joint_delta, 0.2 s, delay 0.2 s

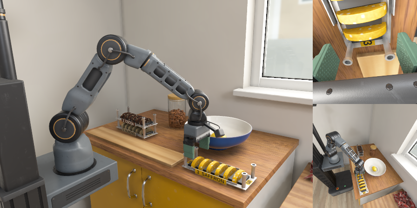R joints 50 28 101 0 51 41, 357 -353 968, 0 1 -100, -100 1 0, 91. Torso joints 518. Base. Camera -378 -805 1362, 73 64 -24, 65 -76 -3

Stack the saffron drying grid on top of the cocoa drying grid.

R499544516494436506500 B500500500
